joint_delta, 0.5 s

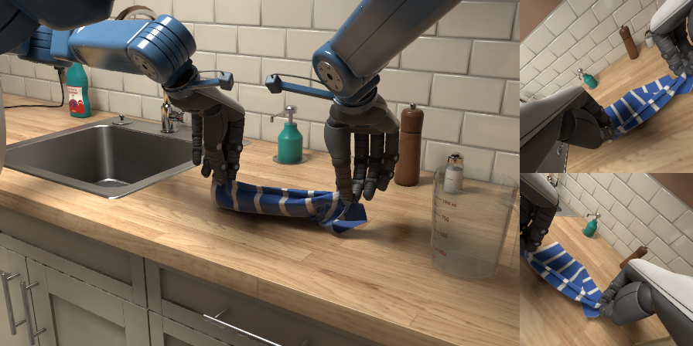R joints -37 107 14 127 50 -34 57, 602 -400 996, 2 1 -100, 97 25 2, 0, tips 16 56 177, 28 73 179, 5 74 180, -18 70 173, -39 72 155. L joints 74 6 -91 114 38 -107 107, 556 -169 995, 2 0 -100, -100 -9 -2, 0, tips 23 -62 177, 32 -76 180, 6 -72 179, -18 -70 173, -39 -73 155. Torso joints 450. Camera -228 -779 1347, 78 52 -33, 56 -83 0

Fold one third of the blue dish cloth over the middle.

R530628534424699541430500t510542481i500476489m502486493r500501500l500501500 L592527545450589540436500t504461480i495528488m500513493
